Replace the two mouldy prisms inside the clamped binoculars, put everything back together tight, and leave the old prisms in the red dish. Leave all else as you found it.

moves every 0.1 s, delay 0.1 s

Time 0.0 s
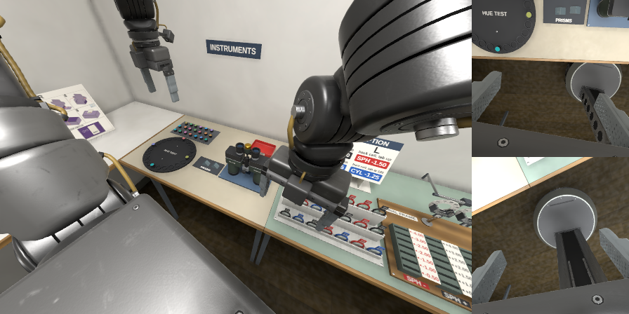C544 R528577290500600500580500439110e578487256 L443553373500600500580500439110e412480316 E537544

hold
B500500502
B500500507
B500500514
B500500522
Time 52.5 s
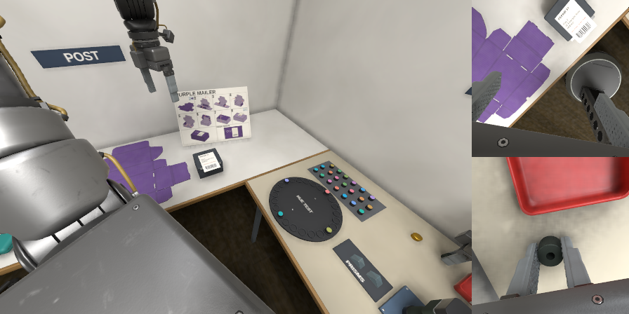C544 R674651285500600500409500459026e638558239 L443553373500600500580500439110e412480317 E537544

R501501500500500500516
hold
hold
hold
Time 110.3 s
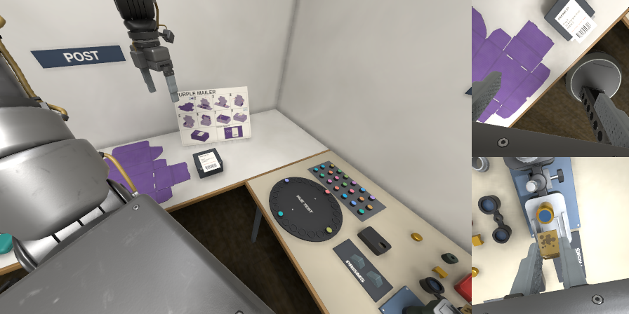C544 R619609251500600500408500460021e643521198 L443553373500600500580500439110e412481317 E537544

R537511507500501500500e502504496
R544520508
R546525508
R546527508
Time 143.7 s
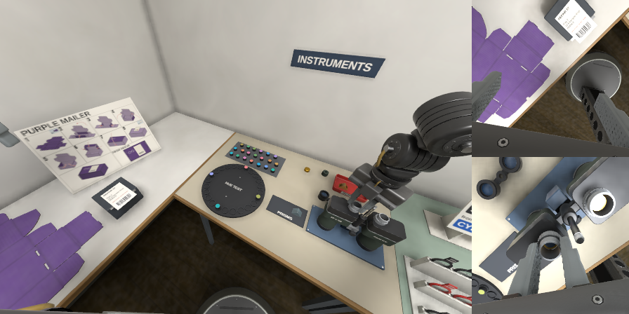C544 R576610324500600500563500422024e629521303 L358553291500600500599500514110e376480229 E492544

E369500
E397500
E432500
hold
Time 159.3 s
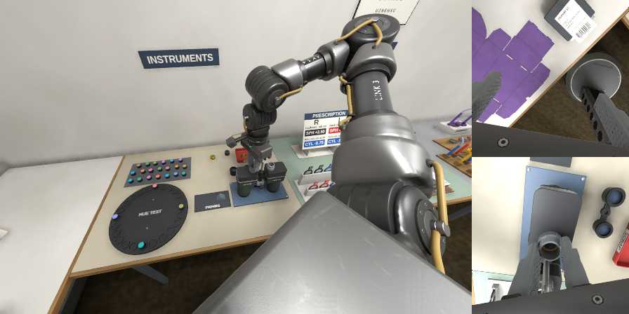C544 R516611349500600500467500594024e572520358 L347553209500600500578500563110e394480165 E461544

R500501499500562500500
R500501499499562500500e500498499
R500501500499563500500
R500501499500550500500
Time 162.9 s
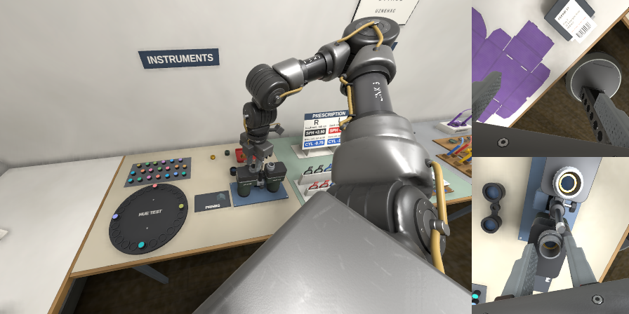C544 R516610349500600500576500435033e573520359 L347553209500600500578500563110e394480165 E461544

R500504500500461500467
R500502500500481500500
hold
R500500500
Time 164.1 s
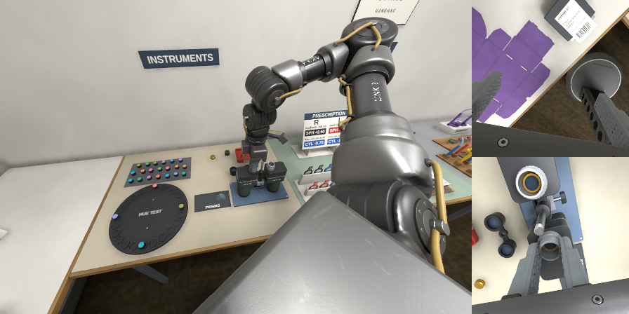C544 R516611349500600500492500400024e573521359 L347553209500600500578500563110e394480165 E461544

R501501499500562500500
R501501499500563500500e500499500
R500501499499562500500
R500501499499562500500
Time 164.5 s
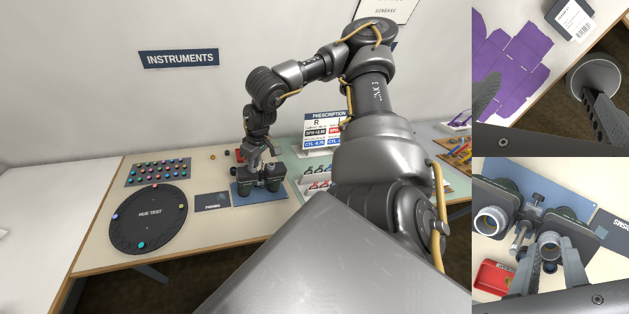C544 R516611349500600500419500441024e572520359 L347553209500600500578500563110e394480165 E461544

R500501499499563500500e500499500
R500501499499563500500
R500501499500562500500
R500501499500562500500e501500500
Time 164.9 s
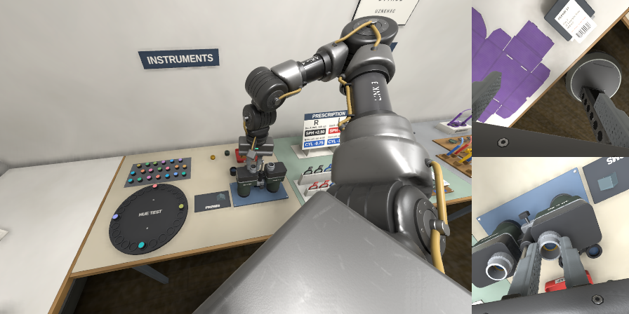C544 R516612349500600500403500525024e572520359 L347553209500600500578500563110e394481165 E461544

R500501499499562500500
R500501499499562500500e500498499
R500501499500562500500
R500501499500562500500
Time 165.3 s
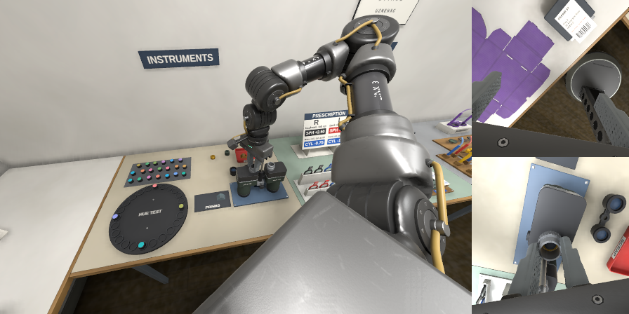C544 R516612349500600500457500590024e572519358 L346553209500600500578500563110e394480165 E461544

R500501499500562500500e500500500
R500501499500562500500
R500501499500562500500e500499500
R500501500500563500500
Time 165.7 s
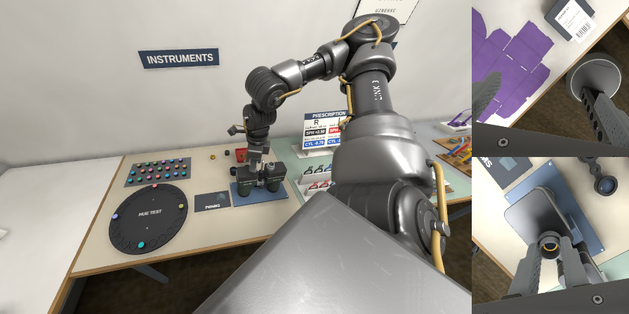C544 R516611349500600500541500591024e572519358 L346553209500600500578500563110e394480165 E461544

R500501500500550500500
R500501500500527500500
hold
hold
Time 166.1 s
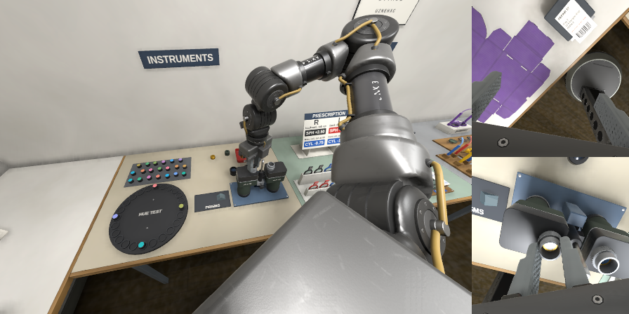C544 R516612349500600500577500564024e572520359 L347553209500600500578500563110e394480165 E461544

hold
R500501500500500500510
R500501500500500500509
hold
hold
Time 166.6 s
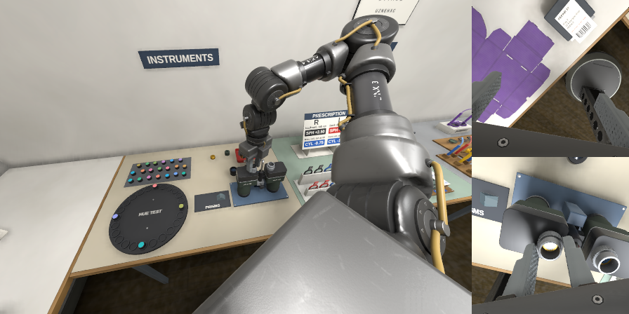C544 R516612349500600500577500564032e572520359 L347553209500600500578500563110e394480165 E461544

R500498500500486500500e501496499
R500494500500462501500
R500494500500444500500e502496498
R500499500500437500500e500499500
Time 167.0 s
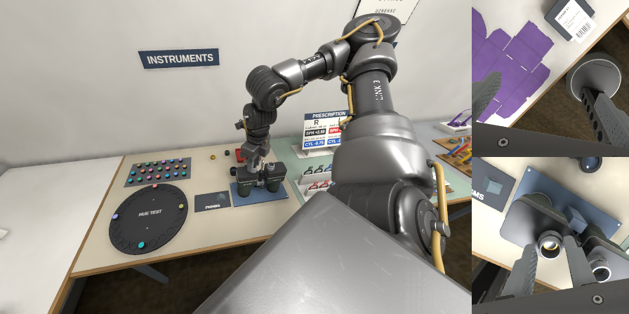C544 R516610349500600500543500590033e573519358 L347553209500600500578500562110e394480165 E461544

R500502500500436500500
R500500500500437500500
R500496500500437500500e502498499
R500492500500436500500e501494497
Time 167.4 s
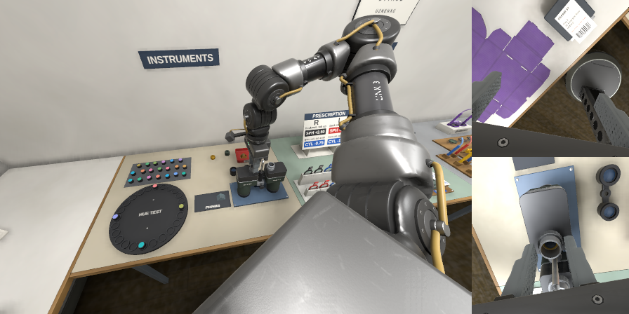C544 R516610349500600500456500590033e573519358 L347553209500600500578500562110e394480165 E461544

R500492499500436500500e501494497
R500495499501435501500e501498498
R500499500500436500500e500499500
R500500501500436500500
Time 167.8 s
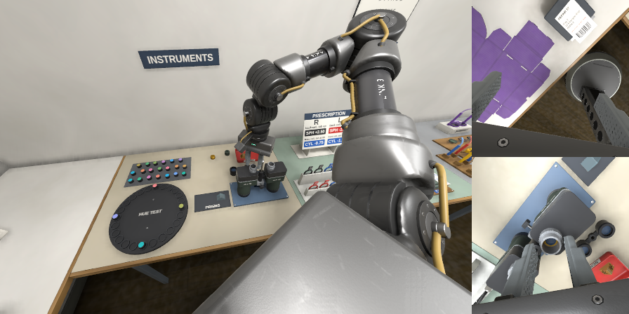C544 R516608349500600500403500522033e573518357 L347553209500600500578500563110e394480165 E461544

R500500501500436500500
R501500500500436501500e501501499
R501500499500436500500
R500500499501436500500
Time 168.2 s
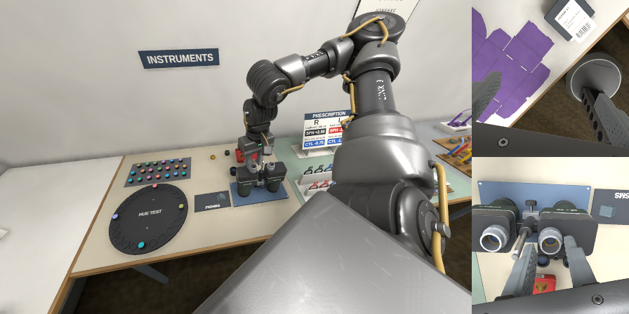C544 R516608349500600500421500439033e573518357 L347553209500600500578500563110e394480165 E461544

R500504500500435500500e499503502
R499508501500437501500e499505502
R500508501500436501500e499505502
R501504500500436500500e501504502
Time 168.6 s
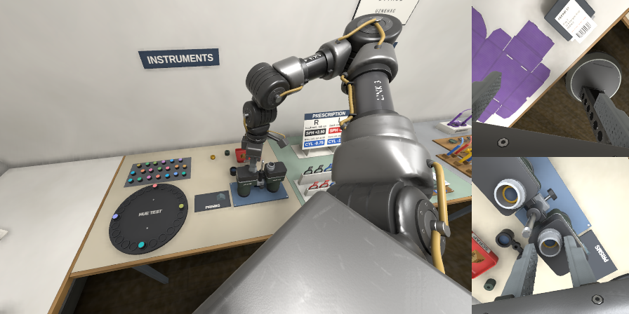C544 R516610349500600500499500400033e573520358 L347553209500600500578500563110e394480165 E461544

R501500499500436500500e500501500
R500500499500436500500
R499501500500443500500
R500503500500454500500
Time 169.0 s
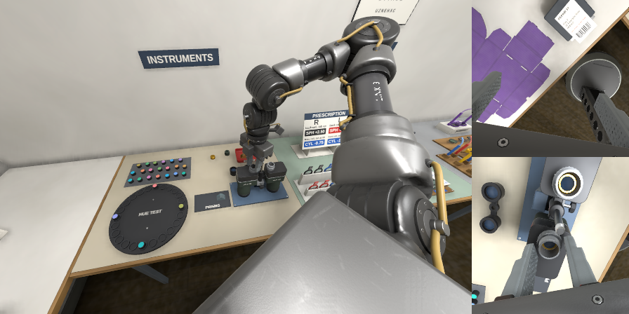C544 R516611349500600500575500434033e573521359 L347553209500600500578500563110e394480165 E461544

R500503500500469500467e501500501
R500502500500486500500
hold
R500500500
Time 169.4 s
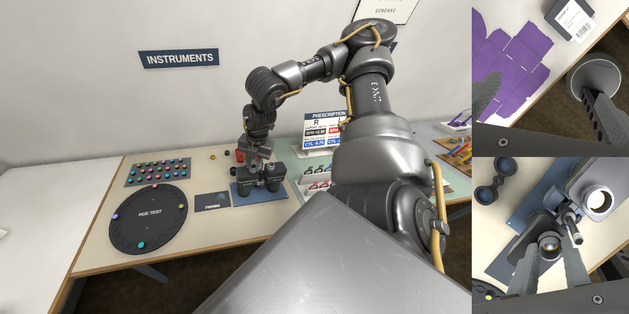C544 R516612349500600500591500458024e572521359 L346553209500600500578500563110e394480165 E461544

hold
R500500500500500500500
R500500500500513500500
R500501500500536500500
R500501500500553500500e500499500
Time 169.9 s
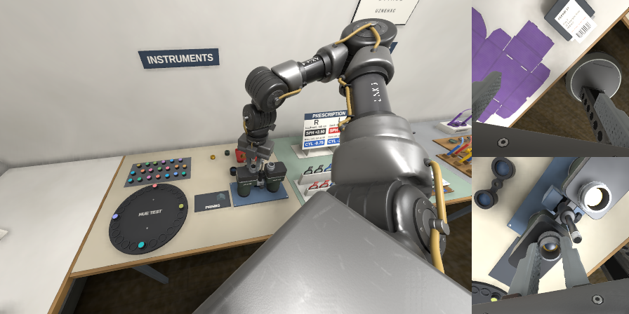C544 R516612349500600500579500439024e573521359 L347553209500600500578500563110e394480165 E461544

R500501500500559500500
R500501500500561500500
R500501500500562500500e499498499
R500501500500561500500
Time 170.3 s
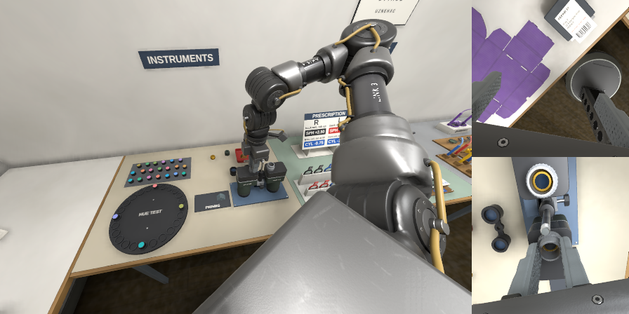C544 R516612349500600500507500400024e572521359 L347553209500600500578500562110e394480165 E461544

R500501500500561500500
R500501499500561500500e500500500
R500501499500562500500
R500501499500562500500
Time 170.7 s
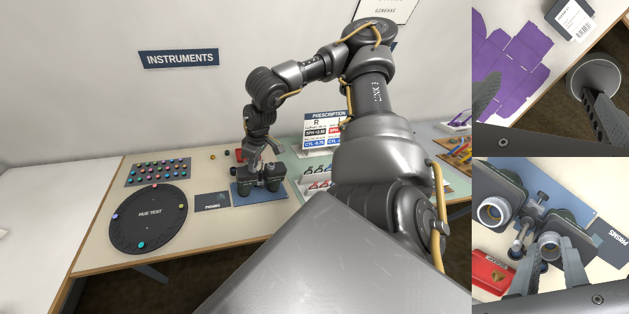C544 R516611349500600500430500429024e572520359 L346553209500600500578500563110e394480165 E461544

R500501499500562500500e499498500
R500501499499562500500
R500501499499561500500
R500501499499561500500e500499500
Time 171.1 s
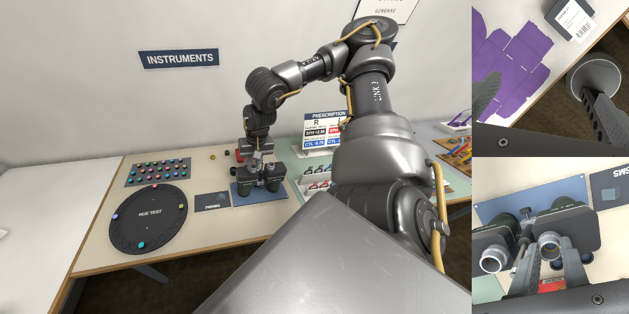C544 R516612349500600500400500507024e572520359 L347553209500600500578500563110e394480165 E461544

R500501499499561500500
R500501499500562500500
R500501499500561500500e501500500
R500501499499562500500
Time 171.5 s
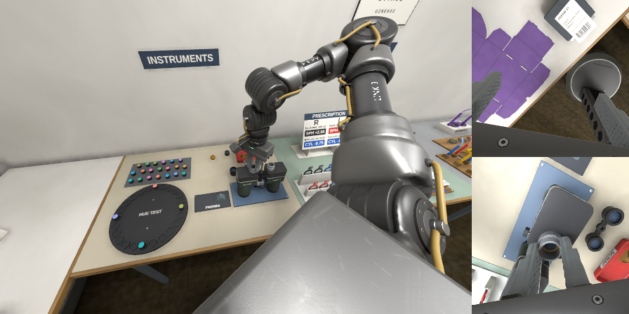C544 R516612349500600500440500580024e572520359 L347553209500600500578500562110e394480165 E461544

R500501499499562500500
R500501499499561500500e500500500
R500501499499562500500
R500500500500562500500e499497499
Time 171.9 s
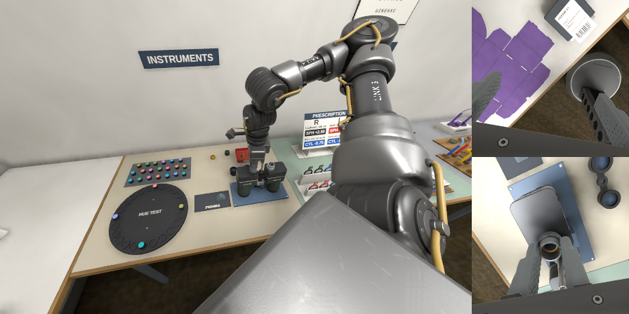C544 R516612349500600500520500598024e572520358 L347553209500600500578500563110e394480165 E461544

R501500499500563500500
R500500499500549500500
R500500499499527500500
hold
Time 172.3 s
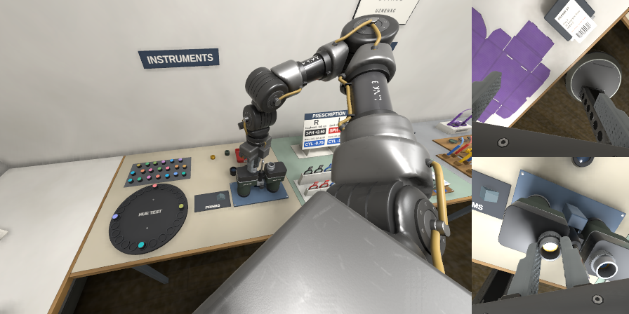C544 R516612349500600500575500566024e572520358 L346553209500600500578500563110e394480165 E461544

R500500500500502500500
hold
hold
R500500500500501500512
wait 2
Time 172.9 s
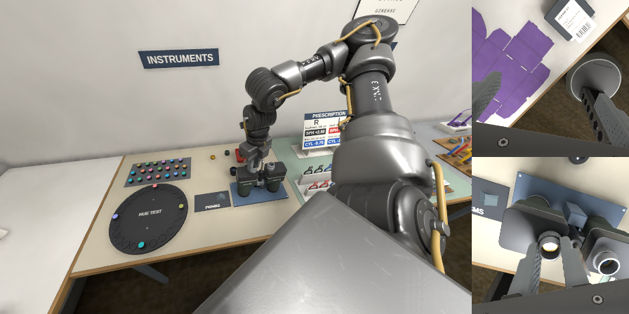C544 R516612349500600500576500565024e572520359 L347553209500600500578500563110e394480165 E461544

hold
hold
hold
R500491500
R500481500
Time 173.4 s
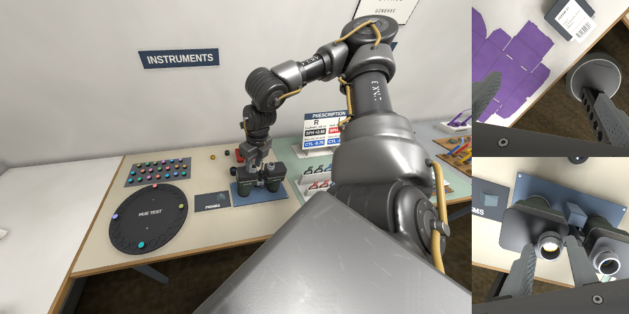C544 R516612349500600500577500564036e572519358 L347553209500600500578500563110e394480165 E461544

R500469500e508481489
R503464500e511479486
R511467501e519485486
R521476503e528496488
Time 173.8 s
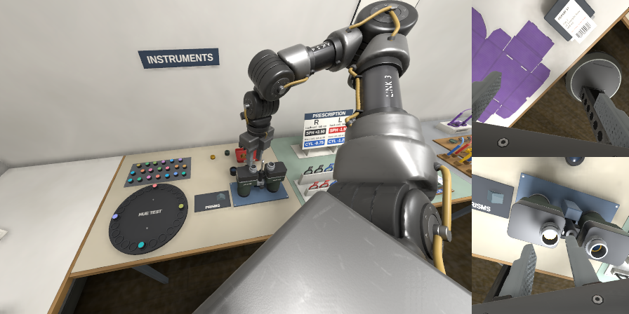C544 R517599349500600500577500564036e577512353 L347553209500600500578500563110e394480165 E461544

R534490506e536509489
R540504508
R532517506
R520526504
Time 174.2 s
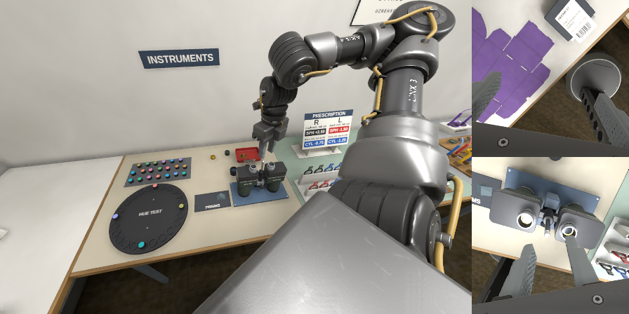C544 R530597352499600500577501564036e592519350 L346553209500600500578500563110e394480165 E461544

R508531502
R501531500
R499524499
R500516499
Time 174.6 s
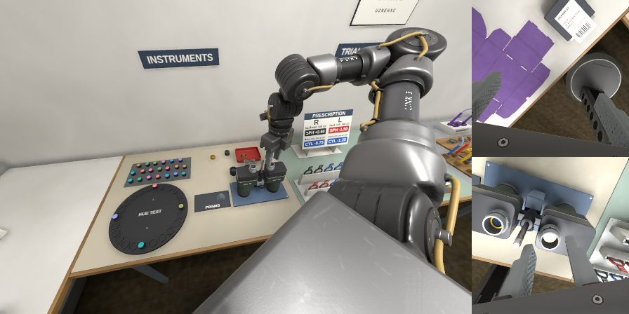C544 R533609352500600500577500564036e592526352 L347553209500600500578500563110e394480165 E461544

R501508500
hold
hold
R499500500500500500464
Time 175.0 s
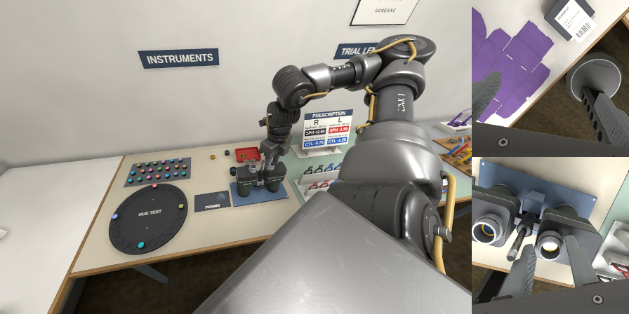C544 R533612352500600500577500564036e592527353 L346553209500600500578500563110e394480165 E461544

hold
hold
hold
hold
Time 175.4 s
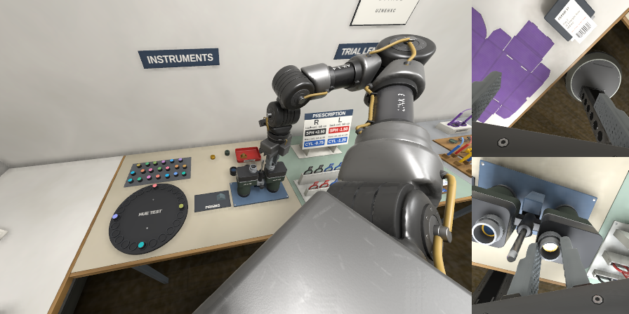C544 R533612352500600500577500564024e592527353 L346553209500600500578500563110e394480165 E461544

hold
hold
R500500500500476501500e501497498
R500500500500451501500
R500500500500438500500
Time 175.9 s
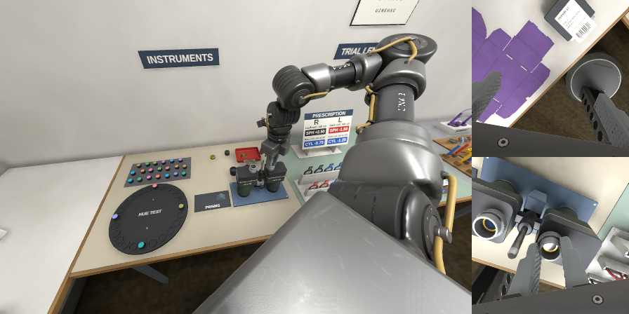C544 R533612352500600500553500585024e592526353 L347553209500600500578500563110e394480165 E461544

R500500500500437500500
R500500499500438500500e500499500
R500500499500437500500
R500500499500437501500
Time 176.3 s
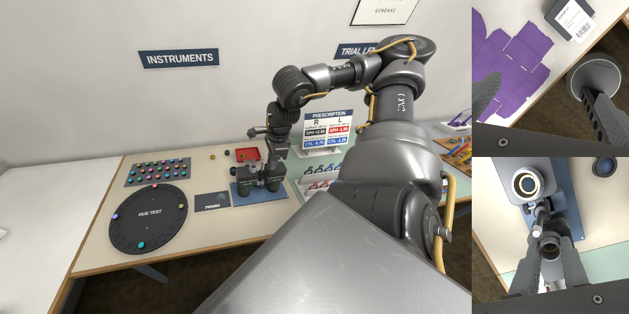C544 R533612352500600500469500595024e592527353 L347553209500600500578500563110e394480165 E461544

R500500499500438501500e501500499
R500500499500437501500
R500500499500438500500
R500500499500438500500
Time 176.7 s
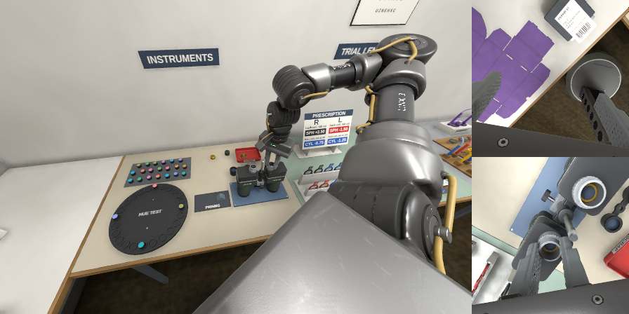C544 R533612352500600500407500537024e592527353 L347553209500600500578500563110e394480165 E461544

R500500499500438501500e501502500
R500500499500438501500
R500500499500438501500e501500499
R500500499500438501500
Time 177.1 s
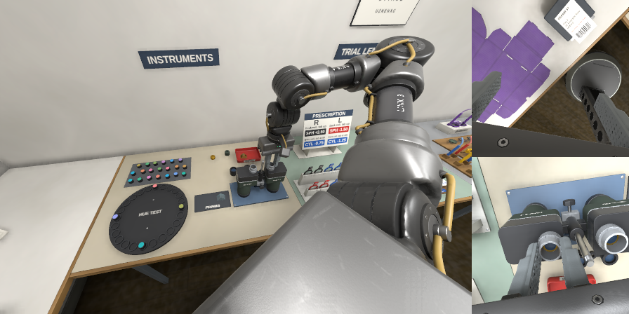C544 R533612352500600500412500453024e592527353 L347553209500600500578500562110e394480165 E461544

R500500499500438501500
R500500499500438501500e502501499
R500500499500438501500
R500500499500437500500
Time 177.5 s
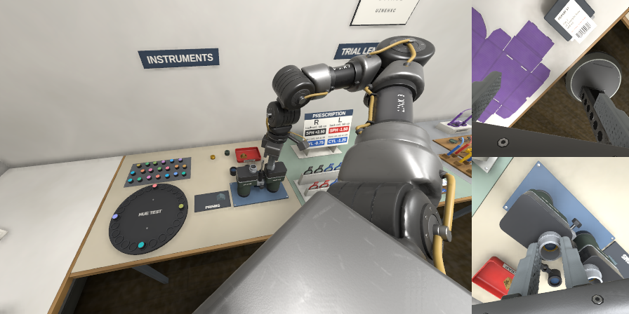C544 R533612352500600500479500402024e592527353 L347553209500600500578500563110e394480165 E461544

R500500499500437500500e501500500
R500500500500438500500
R500500500500437500500
R500500500500438500500e501500500
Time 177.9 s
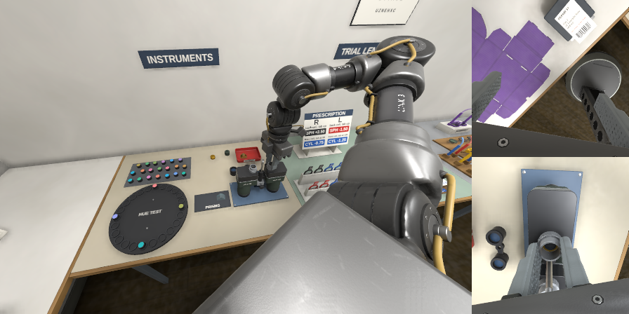C544 R533611352500600500561500421024e592528353 L347553209500600500578500563110e394480165 E461544

R500500500500441500500
R500500500500462500500
hold
R500500500500497500500
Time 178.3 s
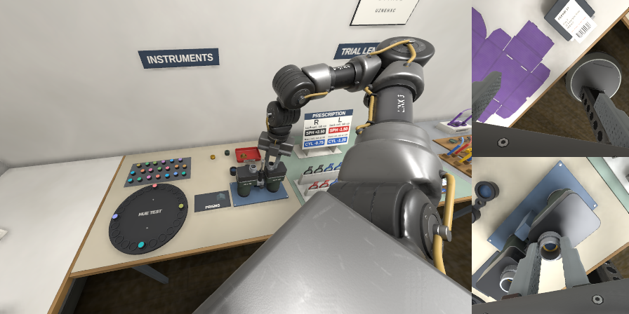C544 R533611352500600500594500465024e592528353 L347553209500600500578500563110e394480165 E461544

hold
hold
R500500500500500500510
R500500500500500500509
hold
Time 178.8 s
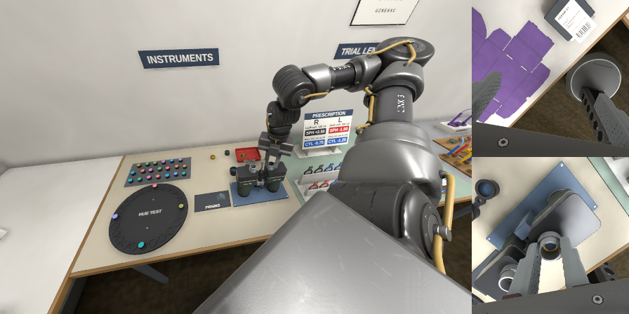C544 R533611352500600500594500466026e592528353 L347553209500600500578500563110e394480165 E461544

hold
R500498500500514500500
R500495499500537500500
R500495499500556500500e501497499
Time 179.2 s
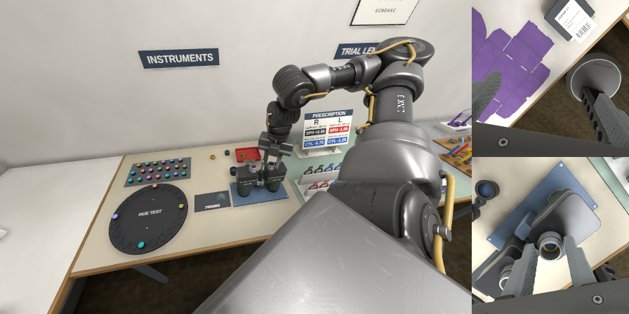C544 R533611352500600500589500454033e592528353 L347553209500600500578500563110e394480165 E461544

R500499500500563500500e500497499
R500501500500563500500
R500500500500564500500
R500496500500565500500e501497499
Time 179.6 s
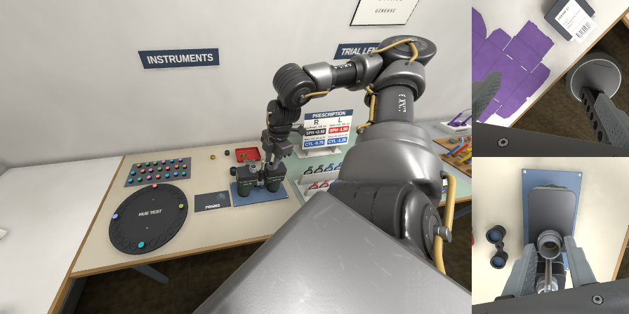C544 R533610352500600500523500403033e592528353 L347553209500600500578500563110e394480165 E461544

R500492500500564500500e501492497
R500492500500564500500e501493497
R500496499500564500500e501498499
R500499500500564500500
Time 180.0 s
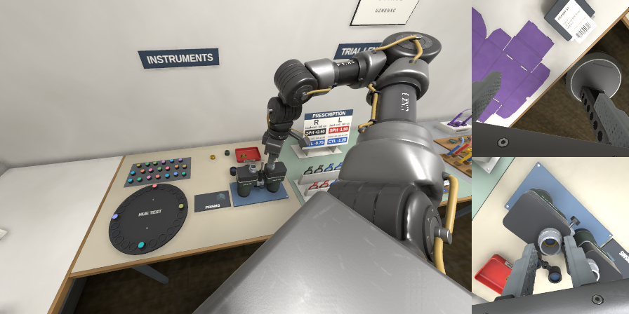C544 R533608352500600500438500421033e593526352 L347553209500600500578500563110e394480165 E461544

R500500500500564500500
R500500500500564500500e499498500
R500500500500564500500
R500500500500564500500
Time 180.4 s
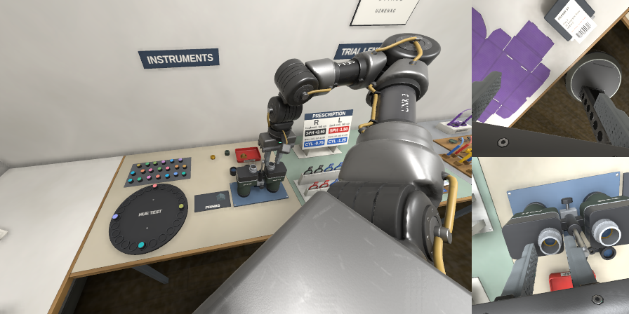C544 R533608352500600500400500499033e593526352 L347553209500600500578500563110e394480165 E461544

R500501500499563500500e500499499
R500503500499563500500
R500507500500564500500
R501508500500564500500e498501501
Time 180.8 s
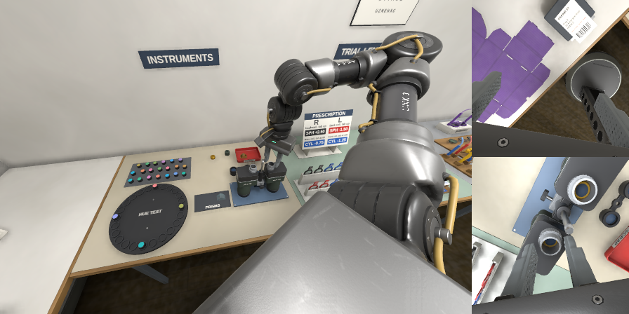C544 R533609352500600500436500577033e592526352 L347553209500600500578500563110e394480165 E461544

R500504500500565500500
R500499500500564500500
R500499499499564500500
R500501500499560500500e500499500
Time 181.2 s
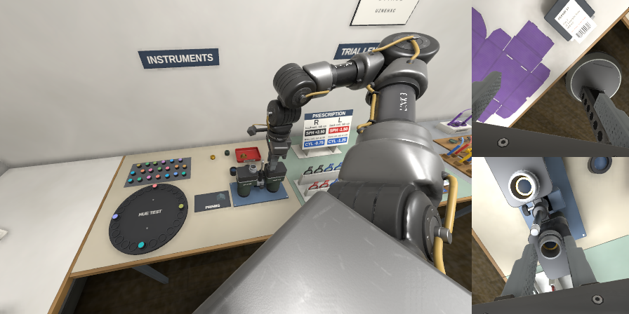C544 R533610352500600501520500598033e592527353 L347553209500600500578500563110e394480165 E461544

R500504500500553500500
R500504500500539500467
R500503500500519500500
hold
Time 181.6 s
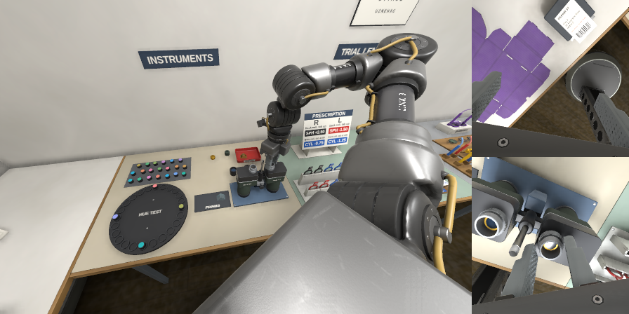C544 R533612352500600500576500565033e592527353 L347553209500600500578500562110e394480165 E461544

hold
hold
hold
R500499499500487500500
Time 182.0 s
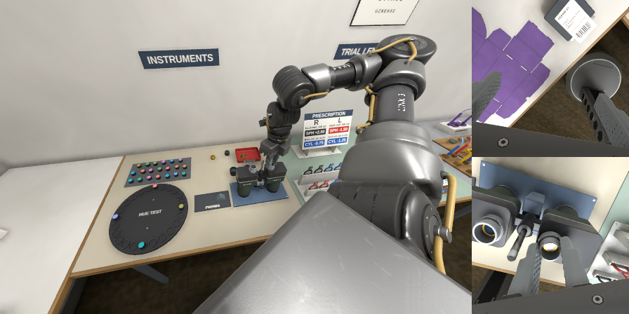C544 R533612352500600500577500564024e592527353 L347553209500600500578500563110e394480165 E461544

R500499499500464500500
R500499499500446500500e500498499
R500499499500438500500
R500499499500437500500
